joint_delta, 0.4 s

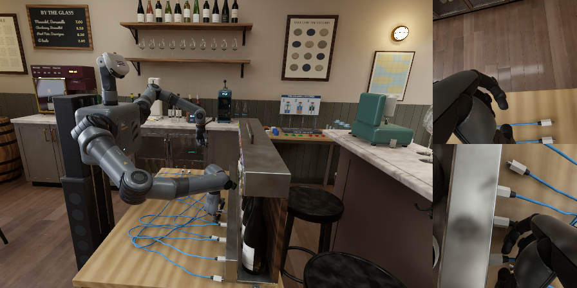R joints 48 40 -56 77 -111 78 -18, 560 -60 30, 30 62 -72, -43 -59 -68, 9, tips 16 28 108, 26 64 109, 6 44 73, -13 40 64. L joints 54 117 -79 103 -73 63 -60, 427 468 183, 36 -48 -80, 41 -69 60, 11, tips 17 -27 107, 26 -65 109, 6 -44 75, -13 -40 67. Torso joints 666. Base. Camera 599 -998 636, -7 96 -28, 100 8 2

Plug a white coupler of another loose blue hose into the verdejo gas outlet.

R500501500500500500499503t501499499i500502500m500500502r500500503 L500500500500500500500501t500500500i500500500m500501499r500500500 B500500500
